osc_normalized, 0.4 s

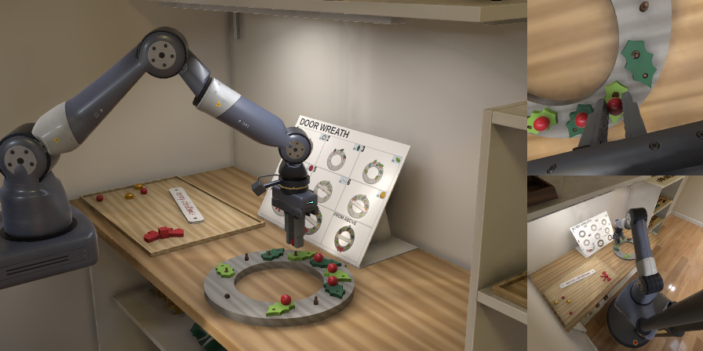R 551 -286 866, 0 0 -100, -4 100 0, 19. Base. Camera -244 -1414 1460, 51 80 -30, 84 -54 -3

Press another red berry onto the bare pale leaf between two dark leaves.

[0.005, -0.001, -0.023, 0.000, 0.000, 0.000, 0.82, 0.000, 0.000, 0.000]
